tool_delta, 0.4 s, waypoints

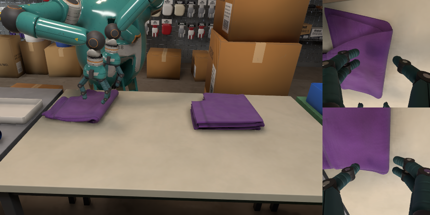R -262 438 931, -11 99 2, 98 11 -13, 64, tips 0 -41 145, 12 40 146, -12 40 146. L -237 440 1113, -13 99 -4, 98 12 -14, 64, tips 0 41 145, 12 -40 147, -12 -40 146. Base. Camera 533, 1 46 89, 100 -3 0

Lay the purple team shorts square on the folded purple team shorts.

R502531505497500502501t500500500i500500500m500500500 L511532503495501502500t500500500i500500500m500500501
